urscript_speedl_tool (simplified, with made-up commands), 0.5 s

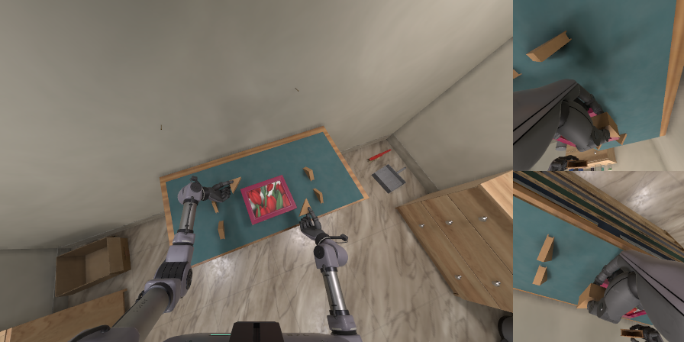R 246 835 146, -23 2 97, -21 98 -7, 10, tips 15 27 124, 22 60 125, 5 45 63, -12 43 56, -28 41 51. L -127 837 281, 87 3 49, -8 -98 20, 10, tips 16 -27 124, 22 -60 125, 5 -44 63, -12 -43 56, -28 -40 51. Base. Head 0 67. Camera 957, 0 92 39, 100 0 0

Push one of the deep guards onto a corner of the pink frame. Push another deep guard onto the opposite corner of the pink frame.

right: speedl(in_tool([0.013, 0.083, 0.008, -0.03, 0.01, -0.01]), a=5)
right: rq_move(255)
right: set_thumb([0.000, 0.000, 0.000])
right: set_index([0.000, 0.000, 0.000])
right: set_middle([0.000, 0.000, 0.000])
right: set_ring([0.000, 0.000, 0.000])
right: set_little([0.000, 0.000, 0.000])
left: speedl(in_tool([0.012, -0.079, 0.005, 0.00, 0.00, 0.04]), a=5)
left: rq_move(255)
left: set_thumb([0.000, 0.000, 0.000])
left: set_index([0.000, 0.000, 0.000])
left: set_middle([0.000, 0.000, 0.000])
left: set_ring([0.000, 0.000, 0.000])
left: set_little([0.000, 0.000, 0.000])
set_base([0.000, 0.001, 0.000])
set_head([0.00, 0.00])
